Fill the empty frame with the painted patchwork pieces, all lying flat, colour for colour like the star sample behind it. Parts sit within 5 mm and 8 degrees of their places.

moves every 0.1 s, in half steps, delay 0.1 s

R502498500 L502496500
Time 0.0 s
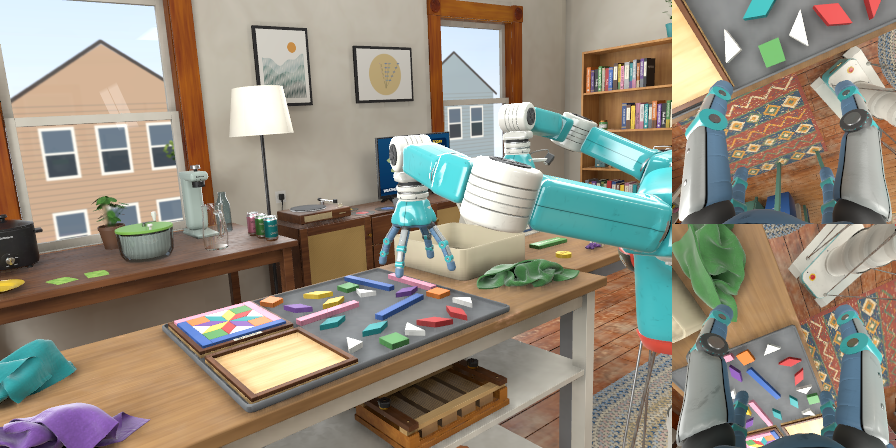C510 R610555567501600500446500416126t500427623i572500623m500572623r428500623e664513613 L535567495500600500553500585126t500573623i573500623m500427623r427500623e557525427

R502494500 L502494500
R502486500e496502501 L502486500e498498500
R502476498e493500504 L502476498e498490500
R504468497e492490502 L502466498e500480500
R504458497e494480499 L502460500e500472502
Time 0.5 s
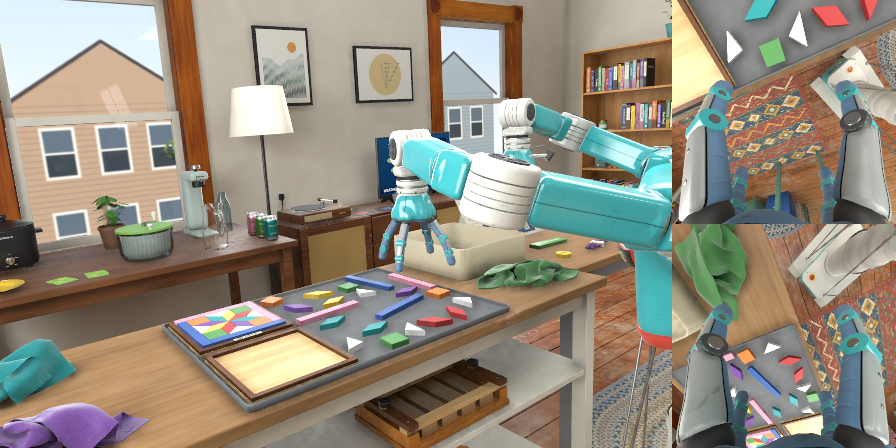C510 R610551567501600499446500416126t500427623i572500623m500572623r428500623e663513613 L535563495501600500553500585126t500573623i573500623m500427623r427500623e557524428

R502450498e496474499 L502452500e500466502
R502444500e495468497 L502444498e502460502
R502448500e497468496 L502446500e502462502
R502458500e498470498 L502456500e500466502
R500458500e498468498 L502458500e500464500
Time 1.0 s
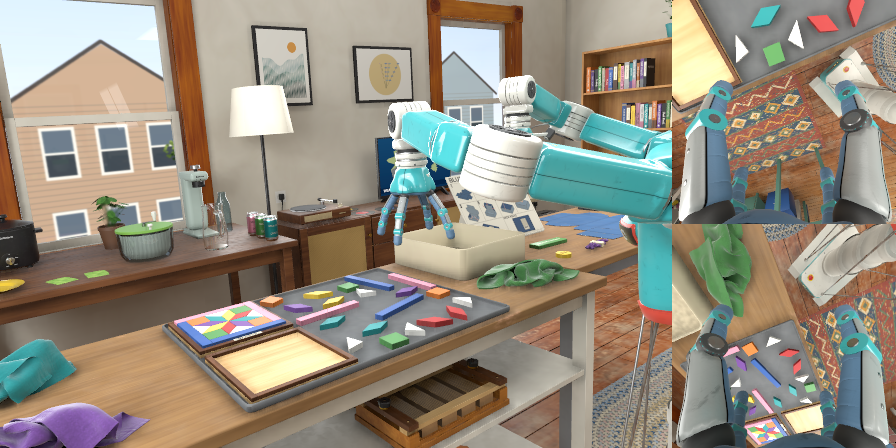C510 R610538567501600499445500416126t500427623i572500623m500572623r428500623e662506612 L535550495500600500553500585126t500573623i573500623m500427623r427500623e557515429

R502454498e498466498 L502454500e502462500
R504454497e498466498 L502454498e502462500
R502454500e498466498 L502454498e502462500
R500456500e498466498 L502456500e500462500
R502458498e498464498 L502456500e500462500
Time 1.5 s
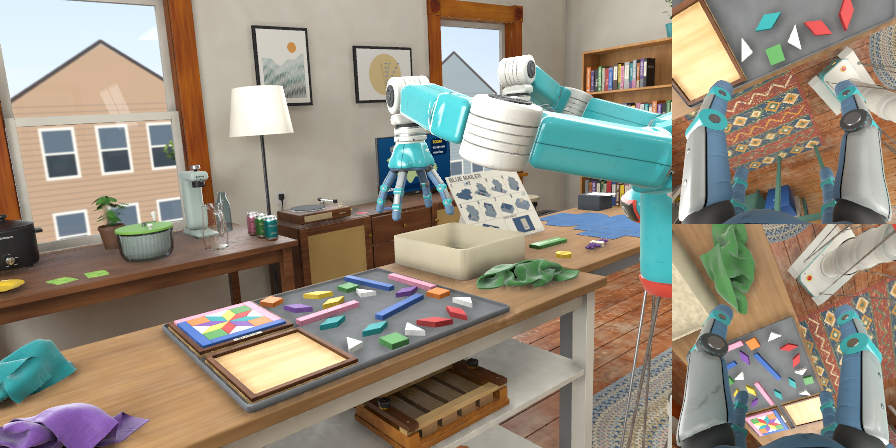C510 R610527567501600499445500416126t500427623i572500623m500572623r428500623e662496612 L535539495500600500553500585126t500573623i573500623m500427623r427500623e557504429

R502452498e498462498 L502452500e500460502
R502450500e498462498 L502452500e500458502
R502454500e498464500 L502454500e500458500
R502454500e498464498 L502452498e500458500
R502454500e498464498 L502454498e500460500
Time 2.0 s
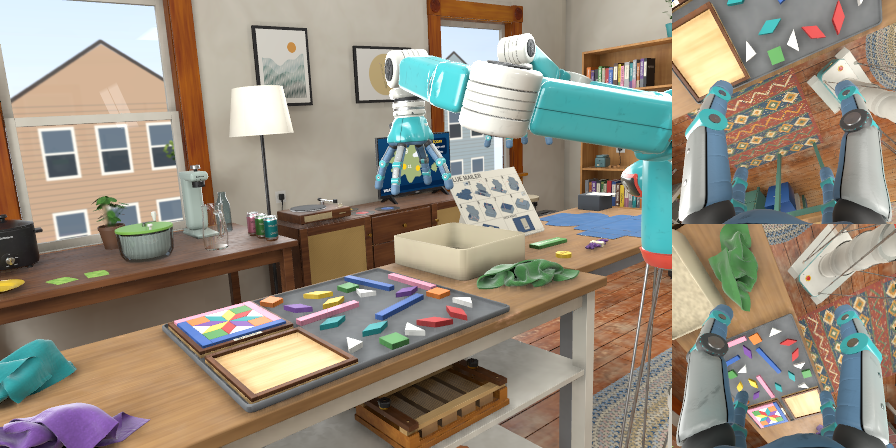C510 R610515567501600499446500416126t500427623i572500623m500572623r428500623e661486612 L535527495501600500553500585126t500573623i573500623m500427623r427500623e558493429

R502456498e498464498 L502456498e500462500
R502456498e498466498 L502456500e500464500
R502458500e496468499 L502456500e500464502
R502458500e496470501 L502458500e500464500
R502458500e496468501 L502458500e500464500
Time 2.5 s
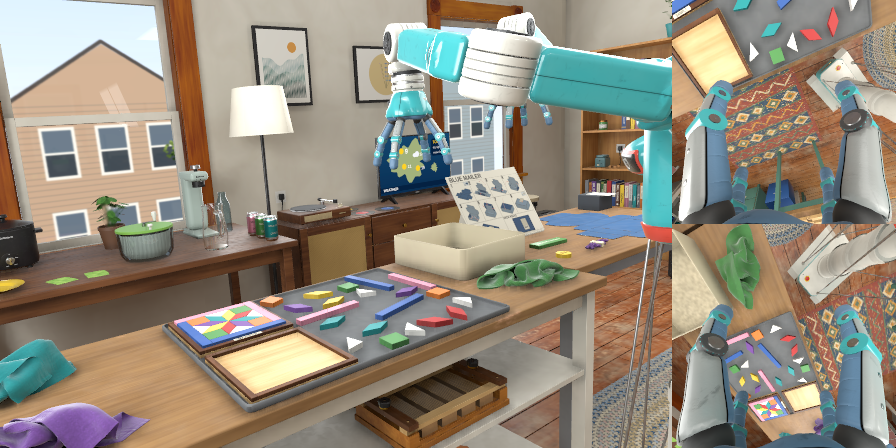C510 R610503567501600499446500416126t500427623i572500623m500572623r428500623e660477611 L535515495501600500553500585126t500573623i573500623m500427623r427500623e558483430

R502462498e496470501 L502462500e500466500
R504468497e496476501 L502470500e500470498
R504478499e496488501 L502478500e500482498
R502490500e496496499
Re498500498
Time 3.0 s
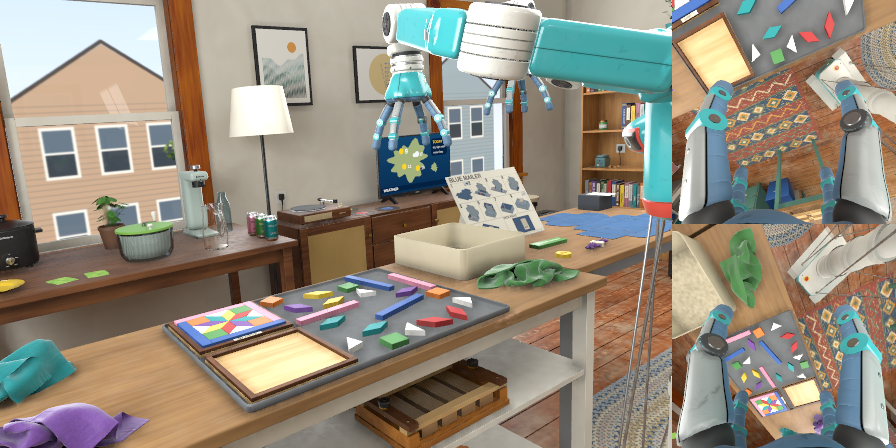C510 R610496567501600499445500416126t500427623i572500623m500572623r428500623e659470612 L535508495500600500553500585126t500573623i573500623m500427623r427500623e557474430

hold
hold
hold
hold
B500500504
B500500514
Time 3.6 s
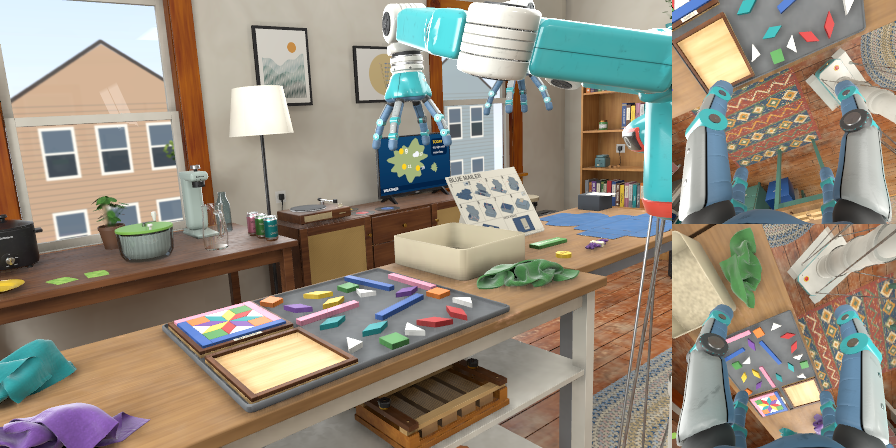C510 R610496567501600499445500416126t500427623i572500623m500572623r428500623e659470611 L535508495501600500553500585126t500573623i573500623m500427623r427500623e557474430

B500500527
R503496495 L503496493 B501501538
R501496496 B501502547
B501504556
R498498500 B501505564
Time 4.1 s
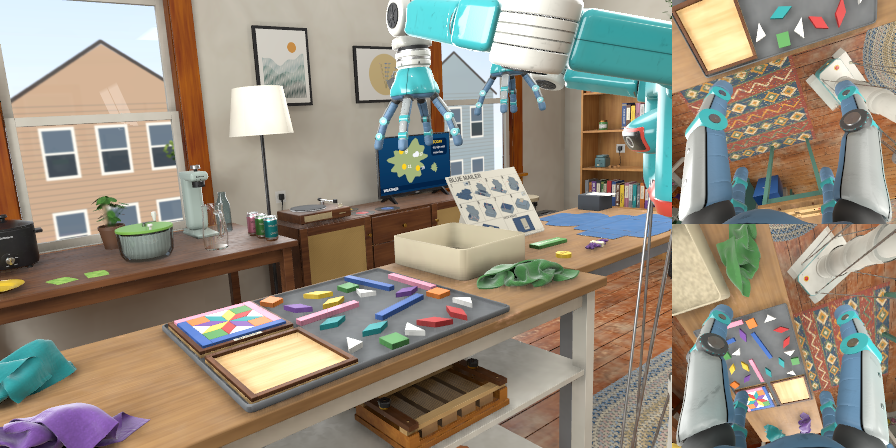C510 R601496559501600499456500410126t500427623i572500623m500572623r428500623e647470610 L536508478500600500542500591126t500573623i573500623m500427623r427500623e565474418

L500496498 B501507569
R500496498 B501510571
R500496498 B501513573
L500498500 B502515574
B503518572
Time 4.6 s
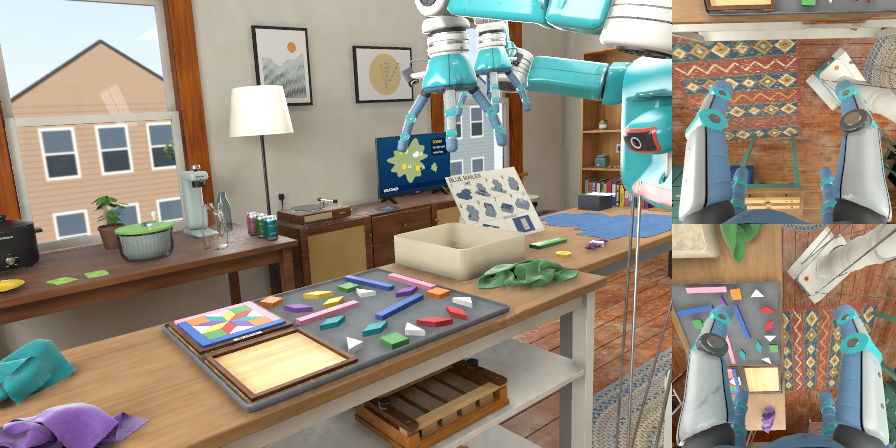C510 R586496538501600500483500402126t500427623i572500623m500572623r428500623e617470600 L546507442500600500516500599126t500573623i573500623m500427623r427500623e589474393

B503521567
L500498500 B502524558
B502526551
B502528546
B501531535
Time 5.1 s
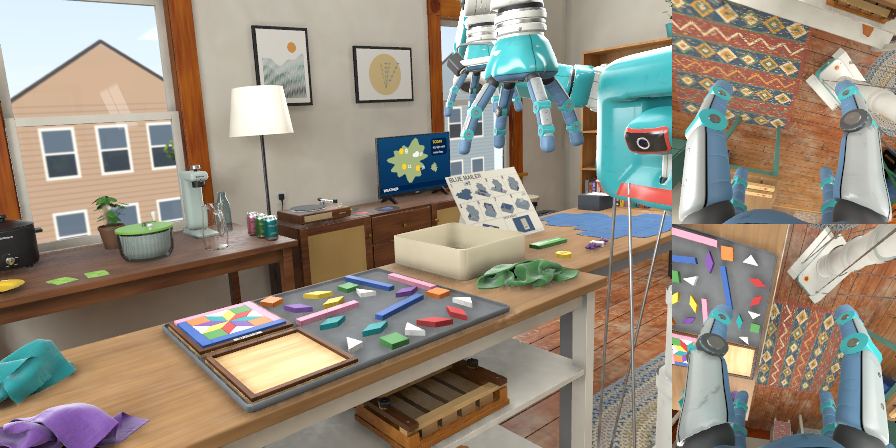C510 R575496515501600500509500400126t500427623i572500623m500572623r428500623e589470582 L561507412500600500489500599126t500573623i573500623m500427623r427500623e617474376

B500533523
B499534516
R507496504 L504494505 B498535508
hold
hold
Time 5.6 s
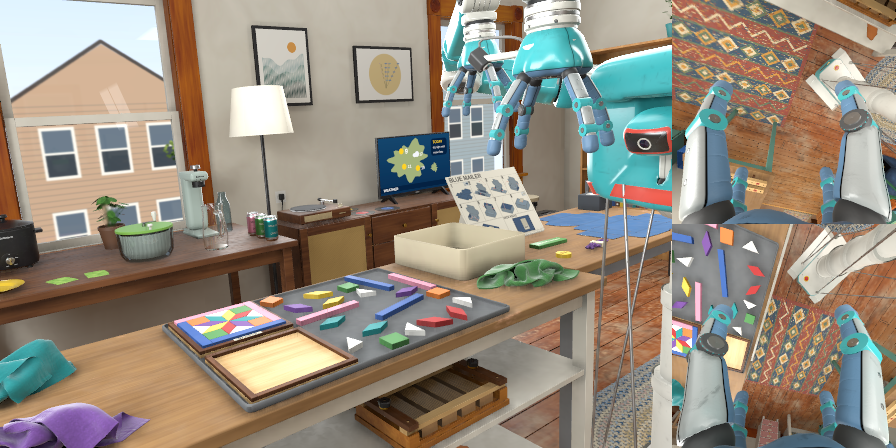C510 R573496508501600500516500401126t500427623i572500623m500572623r428500623e580470574 L566508405500600500483500598126t500573623i573500623m500427623r427500623e626474371

hold
L500498500
hold
hold
B501500501
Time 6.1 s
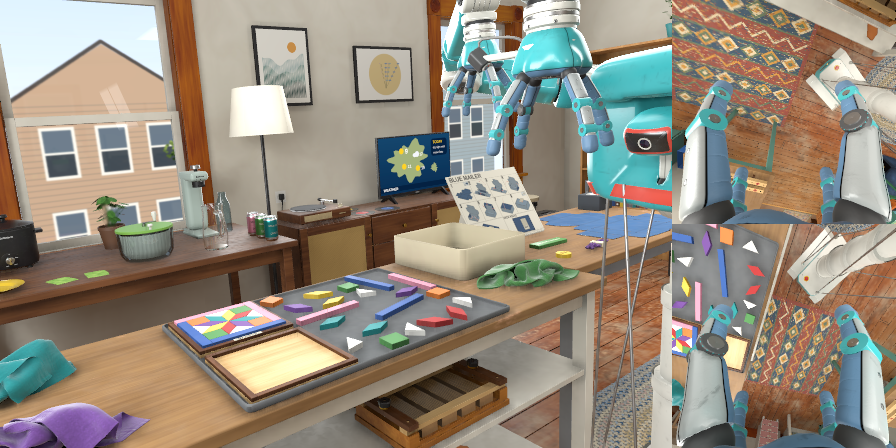C510 R573496508501600500516500401126t500427623i572500623m500572623r428500623e579470574 L566508405500600500483500598126t500573623i573500623m500427623r427500623e626474372

B507500505
B514500516
B524501522
B534501514
B543502518
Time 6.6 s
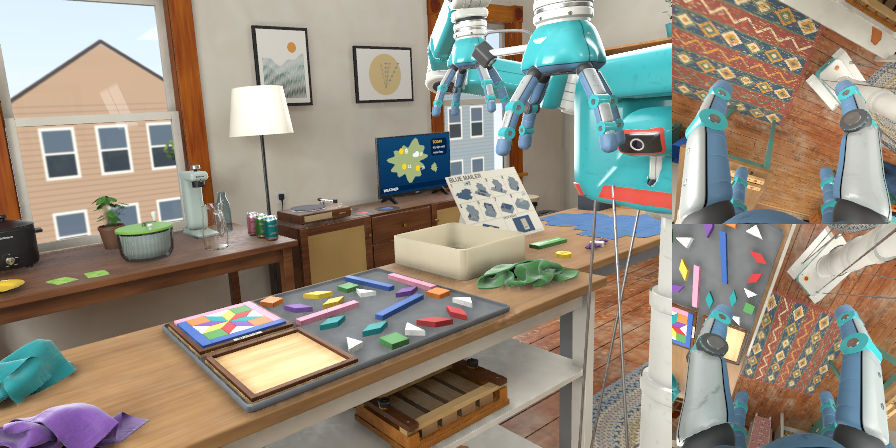C510 R564495499500600500523500403126t500427623i572500623m500572623r428500623e568470567 L564508395500600500476500597126t500573623i573500623m500427623r427500623e627474368

B550502528
L501498496 B557503533
R501498493 B562504536
B565505538
B567507540
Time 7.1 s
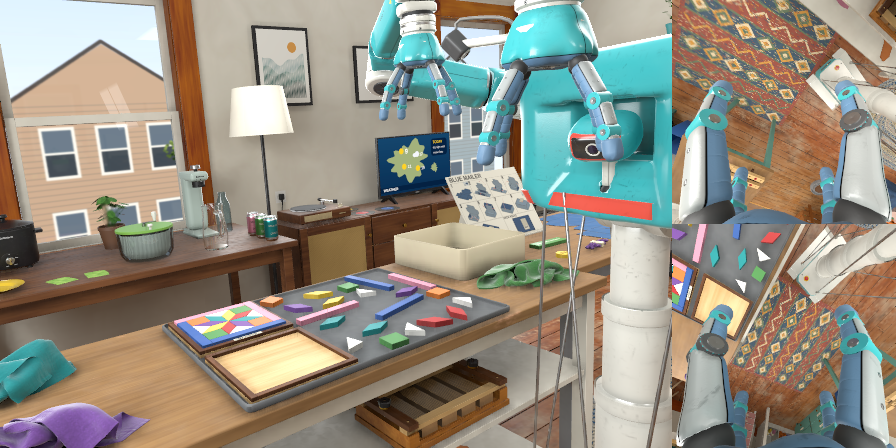C510 R536495476501600500537500407126t500427623i572500623m500572623r428500623e531470545 L552508374500600501462499592126t500573623i573500623m500427623r427500623e619474356

L484504493 B570510548
B565504535
B560502535
B555503542
B550505541
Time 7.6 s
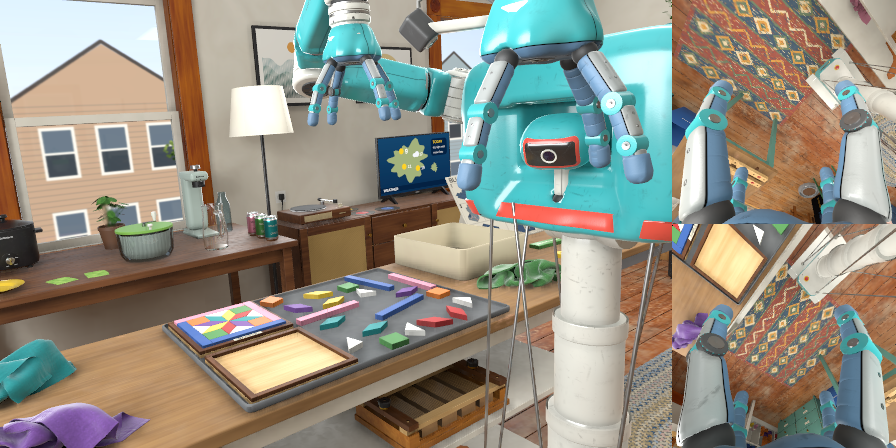C510 R507496444501600500553500415126t500427623i572500623m500572623r428500623e492470509 L541507345501600500446500584126t500573623i573500623m500427623r427500623e607475339

B546507524
B533507510
R451518485 L445514491 B521508498
L452500510 B510509491
L495494491
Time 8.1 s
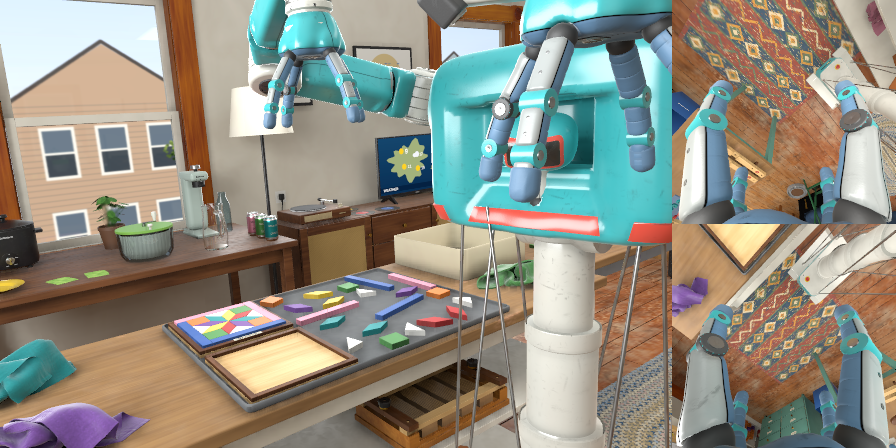C510 R493497422501600501562500422126t500427623i572500623m500572623r428500623e470472480 L539508329501600500438501578126t500573623i573500623m500427623r427500623e604476330

R525490483
L494496478
R479504489
L475498475504492502500
R504496488 L494496468505490504500
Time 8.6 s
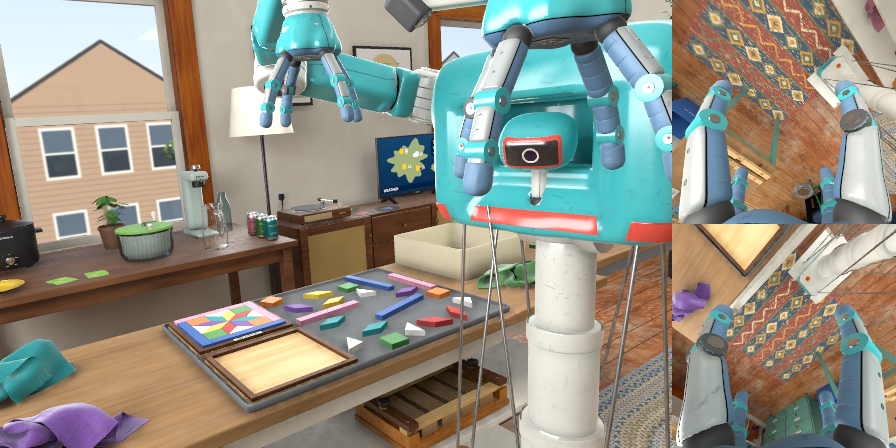C510 R494496425501600501560500420126t500427623i572500623m500572623r428500623e470472483 L536508331501600499441501581126t500573623i573500623m500427623r427500623e598476329

R509494488 L497496469504490502500
hold
L484498477503492501500
L490498476504492502500
R499500491 L492500479503494501500 B500500499 E493502
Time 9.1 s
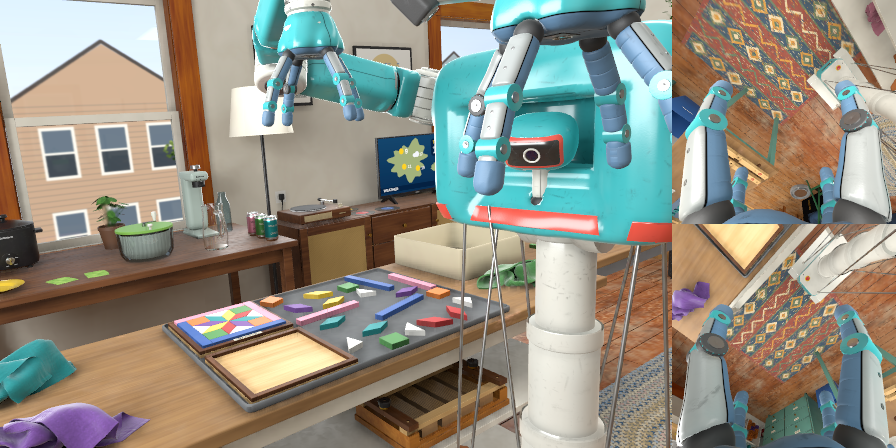C510 R495496424500600501560500420126t500427623i572500623m500572623r428500623e471472482 L538507329500600500439500579126t500573623i573500623m500427623r427500623e599476330

E474506
R493500493 L486498481 E444513
L486498478504494502500 E411520
E382527
E361532
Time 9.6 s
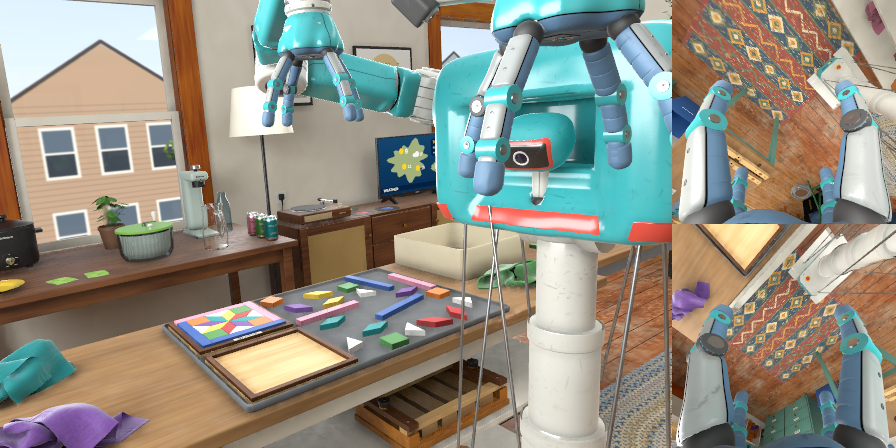C510 R495496424500600501560500420126t500427623i572500623m500572623r428500623e470472482 L538507330500600500440500580126t500573623i573500623m500427623r427500623e598476330

E349535
E347535
R497500490 E357533
E376528
L489498477 E404522
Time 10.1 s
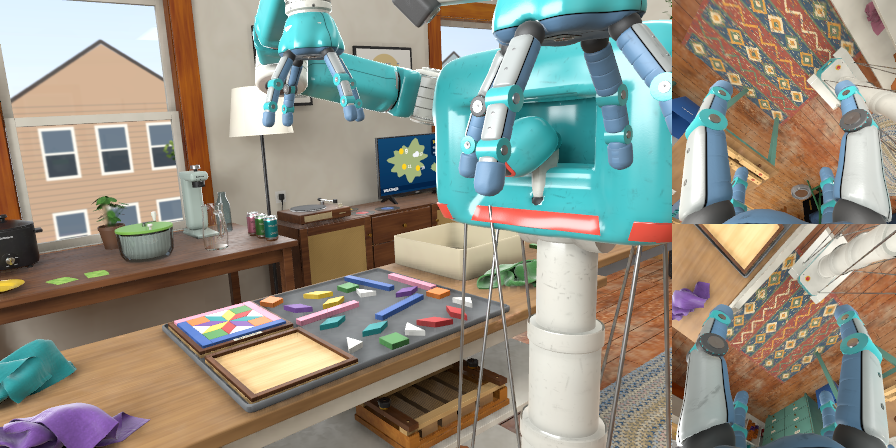C510 R495496424500600501560500420126t500427623i572500623m500572623r428500623e470472482 L538507330500600500440500580126t500573623i573500623m500427623r427500623e598476330

E439514
hold
R497498490
hold
L491498478
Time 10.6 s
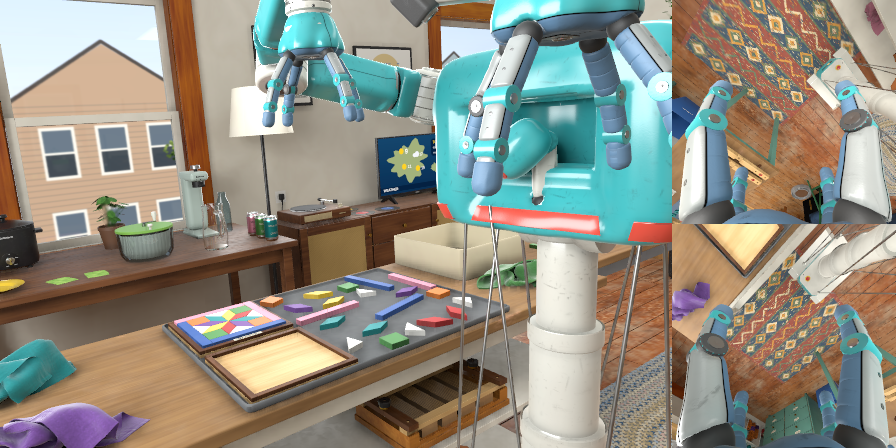C510 R495496424500600501560500420126t500427623i572500623m500572623r428500623e470472483 L537507330500600500440500580126t500573623i573500623m500427623r427500623e598476330

hold
hold
hold
hold
R496502489499500498500
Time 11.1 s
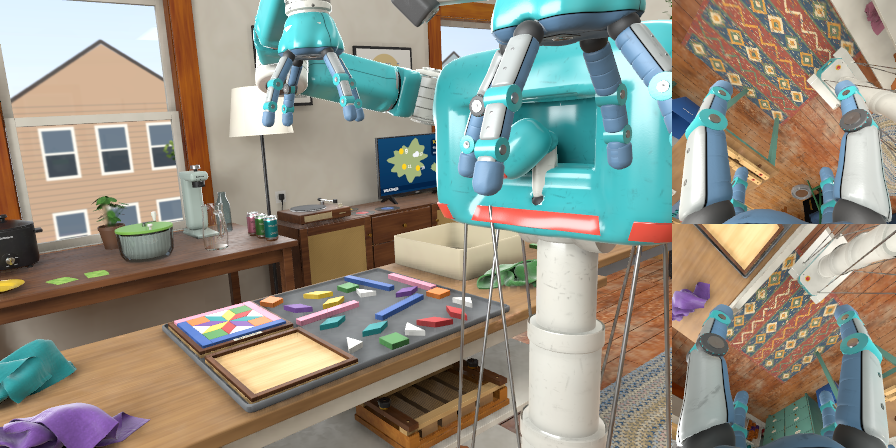C510 R495496425500600501560500420126t500427623i572500623m500572623r428500623e470472483 L538507330500600500440500580126t500573623i573500623m500427623r427500623e598476330

R493506490499502496500
R491508490496502493500e491500524
R487512492495502491500e489510524
R483516493495504489500e486518529
R481520491494506487500e485524532
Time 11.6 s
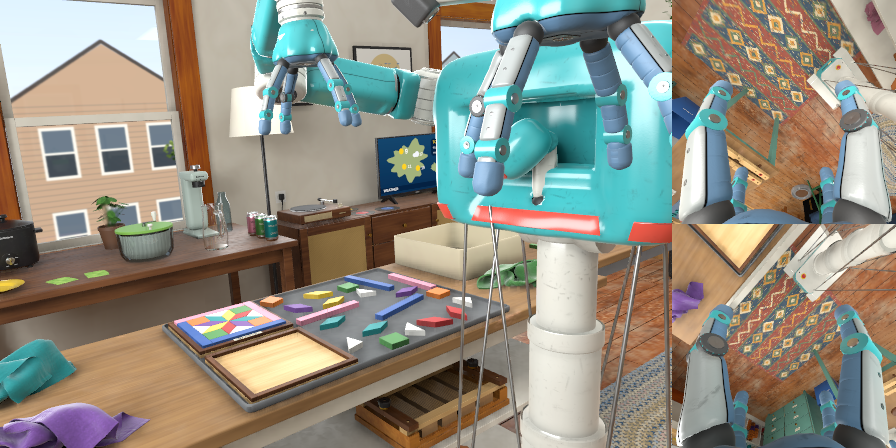C510 R493498425505600498558496419126t500427623i572500623m500572623r428500623e469475484 L538507330500600500440500580126t500573623i573500623m500427623r427500623e598476330

R477524493494508487500e484528536
R474528496491508486500e483538541
R468530497491510484500e483548545
R462534499490514482500e486552548
R457540503490516480500e488560554
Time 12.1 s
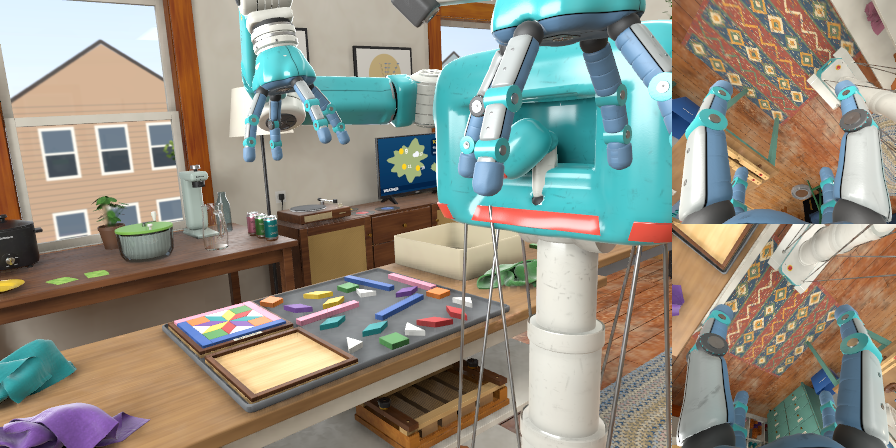C510 R488506426517598490550483415126t500427623i572500623m500572623r428500623e467487488 L538507330500600500440500580126t500573623i573500623m500427623r427500623e598476330

R450544507490520480500e490566562 L490498476
R446550515490524480500e492568569
R441554520492526480500e499574576 L489496478503492501500
R438562530492528480500e505578582 L489498478
R437566539492530480500e512580591
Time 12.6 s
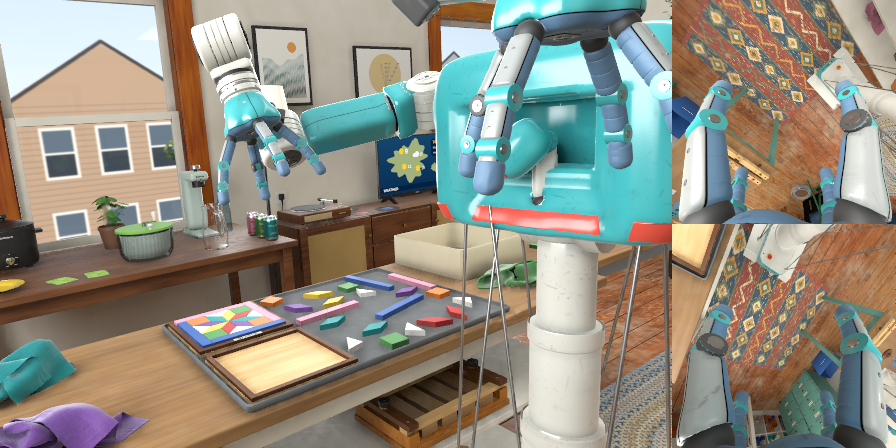C510 R477519432530592477529468410126t500427623i572500623m500572623r428500623e466506498 L538507329500600499439501580126t500573623i573500623m500427623r427500623e598476330

R433572548494534481500e518580599
R434576556495536483500e528582604
R435578566497536484500e536580610
R438582578500538485500e546574615
R444584591502540487500e557570621
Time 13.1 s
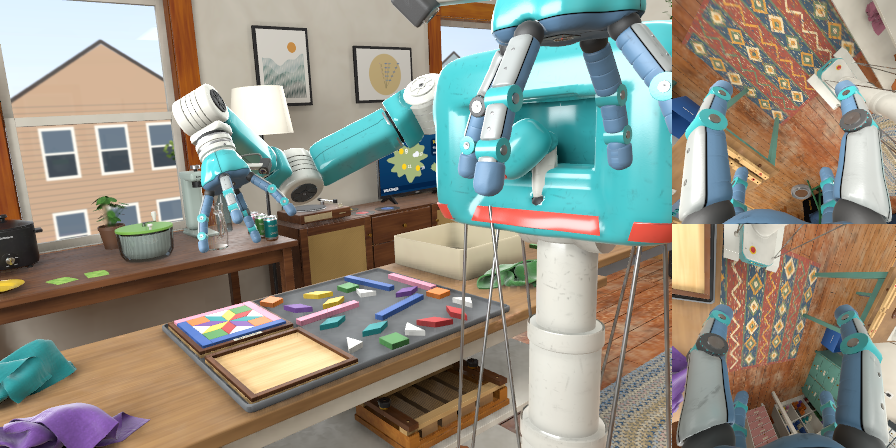C510 R463538448534586462496461408126t500427623i572500623m500572623r428500623e471525515 L538507329500600499439501580126t500573623i573500623m500427623r427500623e598476330

R450582602503540491500e567566626
R455582610506540492500e573558628
R462580619508540493500e582550627
R470576625511538495500e589540625
R477570633513538496500e597532623
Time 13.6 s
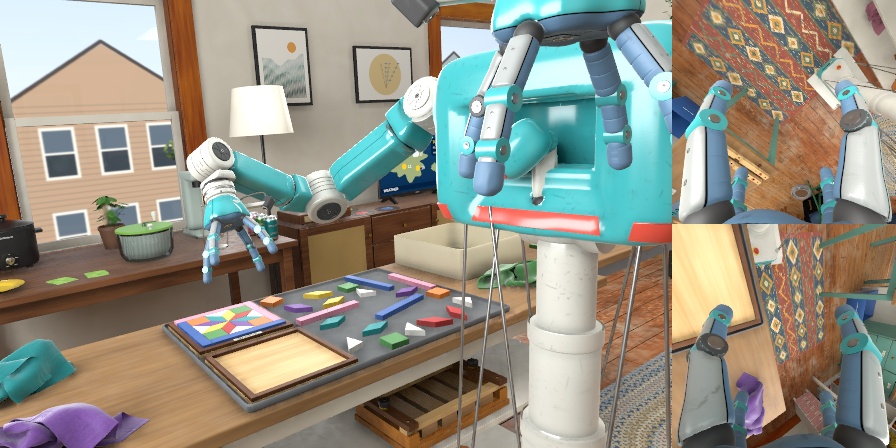C510 R453559479524586455459468415126t500427623i572500623m500572623r428500623e484539537 L538507329500600499439501580126t500573623i573500623m500427623r427500623e598476330

R485562639516538497500e603522621
R494556640516536499500e607514615
R500550640519532500500e610504610
R506542639521530500500e610496604
R511532635521530500500e610490596
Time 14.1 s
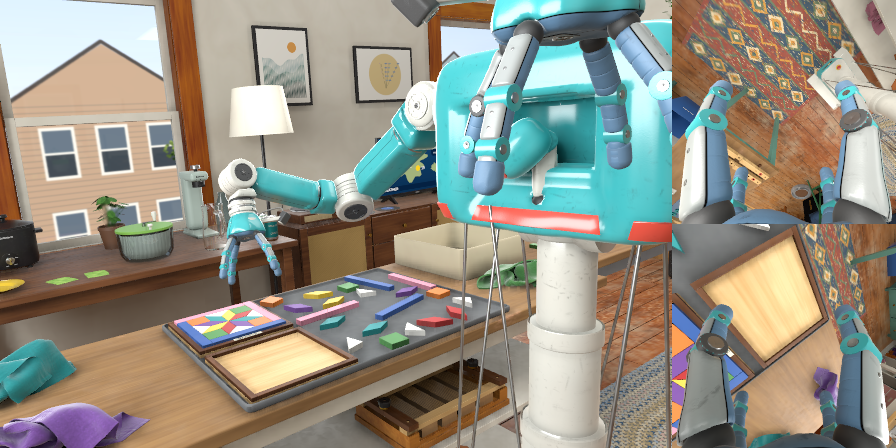C510 R451573518511593464432480429126t500427623i572500623m500572623r428500623e501542558 L538507330500600499440501580126t500573623i573500623m500427623r427500623e598476330

R516524631521528500500e609486587
R520516624521524502500
R523508614521522502500
R523504606519520500500
R522500596519516500500
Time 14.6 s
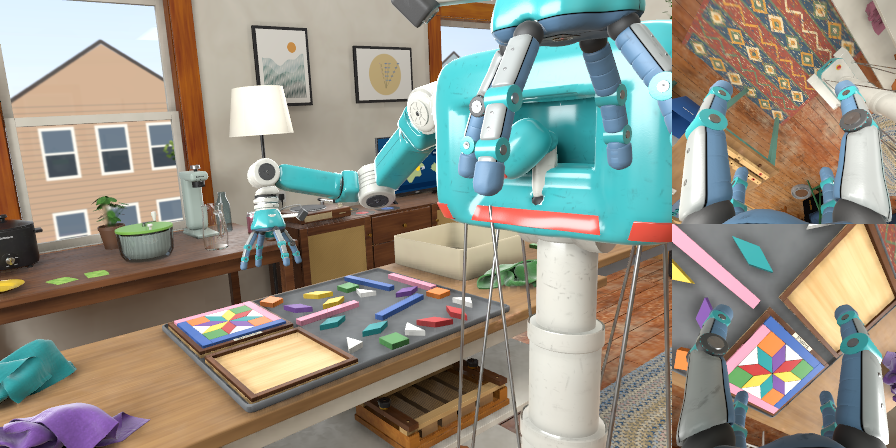C510 R458575552503598481417492445126t500427623i572500623m500572623r428500623e516538574 L538507330500600499440501580126t500573623i573500623m500427623r427500623e598476330

R520496584517514501500
R518494572515512500500
R517494562513510500500
R513496548511508501500
R509498537508506500500
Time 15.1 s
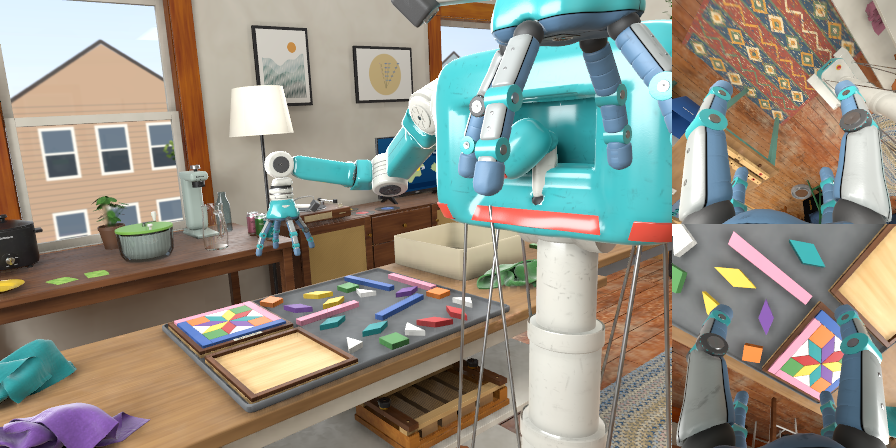C510 R464572574500600496411498454126t500427623i572500623m500572623r428500623e526531582 L538507330500600499440501580126t500573623i573500623m500427623r427500623e598476330

R506500525506504498500
R502502512504504499500
R499504503
hold
R494508495
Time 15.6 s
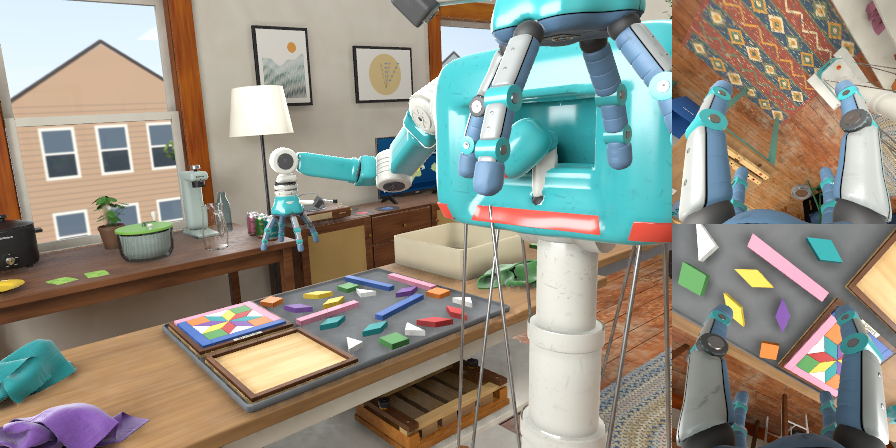C510 R466571580500600500409500458126t500427623i572500623m500572623r428500623e529529584 L538507329500600499440501580126t500573623i573500623m500427623r427500623e598476330

hold
hold
hold
hold
R494510494
